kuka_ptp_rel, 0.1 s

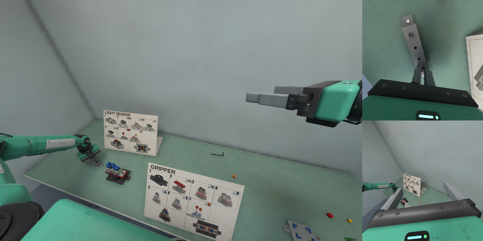R joints 69 38 -20 142 -108 86 45, 437 -102 1507, 64 70 -32, 71 -69 -11, 110. L joints 74 77 -121 70 -76 46 53, 427 713 891, -1 0 -100, 90 -44 -1, 8. Torso joints 836. Base. Head 15 40. Camera 137 25 1637, 74 20 -64, 26 -96 0

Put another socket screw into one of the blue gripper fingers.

L: PTP_REL {A1 1.06, A2 0.92, A3 0.42, A4 0.94, A5 -1.01, A6 1.27, A7 0.43}
L: GRIP(0.0)
